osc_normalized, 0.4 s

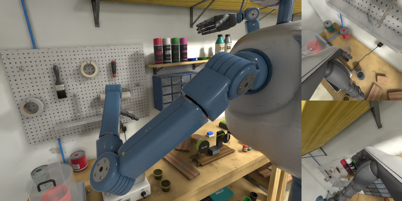R 577 -217 1851, 15 92 -35, 98 -10 16, 136, tips 21 -15 175, 30 148 177, 6 149 178, -18 150 173, -40 147 146. L 671 394 1268, 5 -63 -77, -46 -70 54, 136, tips 21 16 175, 34 -148 177, 9 -149 178, -14 -57 94, -30 -56 85. Camera -216 677 1677, 85 -45 -27, -49 -87 -7

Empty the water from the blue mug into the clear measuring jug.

[-0.001, -0.003, 0.000, 0.000, 0.000, 0.000, -1.00, 0.000, 0.000, 0.000, 0.000, 0.000, 0.000, 0.000, 0.000, 0.000, 0.000, 0.000, 0.000, 0.000, 0.000, 0.000, 0.058, -0.444, -0.438, 0.122, 0.169, -0.233, -1.00, 0.000, 0.000, 0.000, 0.000, 0.000, 0.000, 0.000, 0.000, 0.000, 0.000, 0.000, 0.000, 0.000, 0.000, 0.000]
